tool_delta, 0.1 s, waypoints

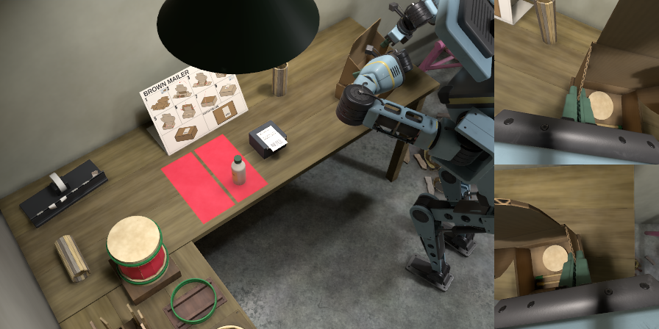R 484 1351 1553, -36 88 31, 64 0 76, 2. L 365 1367 1408, -52 70 48, 68 0 73, 2. Base. Camera 1531, -2 81 59, 100 3 0

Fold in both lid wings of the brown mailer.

R479494503496521513498 L477506502508520489502 B500500500
